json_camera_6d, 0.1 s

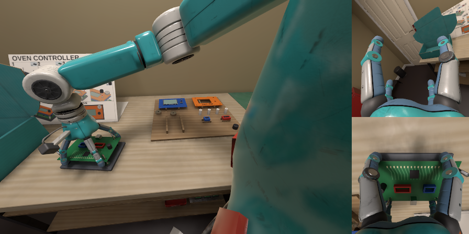R -263 101 379, 0 80 59, -68 -44 59, 126, tips 0 -75 121, 75 0 121, 0 76 121, -76 0 121. L -453 136 -229, -60 -41 68, 78 -50 39, 126, tips 0 73 123, 73 0 123, 0 -73 123, -73 0 123. Base. Head -55 36. Camera 343, 0 -81 -59
{"right": {"position": [-0.263, 0.101, 0.379], "rotation": [-0.737, 0.400, -0.544, -0.675, -0.440, 0.592], "gripper": 0.126, "thumb": [0.000, -0.075, 0.121], "index": [0.075, 0.000, 0.121], "middle": [0.000, 0.076, 0.121], "ring": [-0.076, 0.000, 0.121]}, "left": {"position": [-0.453, 0.136, -0.229], "rotation": [-0.180, -0.764, -0.620, 0.778, -0.496, 0.386], "gripper": 0.126, "thumb": [0.000, 0.073, 0.123], "index": [0.073, 0.000, 0.123], "middle": [0.000, -0.073, 0.123], "ring": [-0.073, 0.000, 0.123]}, "base": [0.000, 0.000, 0.000], "head": [-0.959, 0.631]}

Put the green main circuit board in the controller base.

{"right": {"position": [-0.263, 0.113, 0.387], "rotation": [-0.737, 0.400, -0.545, -0.675, -0.441, 0.591], "gripper": 0.124, "thumb": [0.000, -0.065, 0.125], "index": [0.060, -0.004, 0.126], "middle": [0.001, 0.062, 0.126], "ring": [-0.061, -0.004, 0.126]}, "left": {"position": [-0.453, 0.137, -0.229], "rotation": [-0.179, -0.764, -0.620, 0.778, -0.495, 0.386], "gripper": 0.126, "thumb": [0.000, 0.073, 0.123], "index": [0.073, 0.000, 0.123], "middle": [0.000, -0.073, 0.123], "ring": [-0.073, 0.000, 0.123]}, "base": [0.000, 0.000, 0.000], "head": [-0.958, 0.631]}
